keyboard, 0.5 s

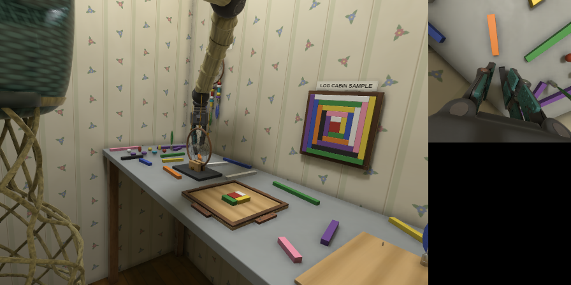R -64 216 1165, 2 100 1, -96 1 27, 29. Camera 289, 1 18 98, 100 -8 0

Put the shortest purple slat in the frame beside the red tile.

> a95 f21 w68 k1 e4 j1
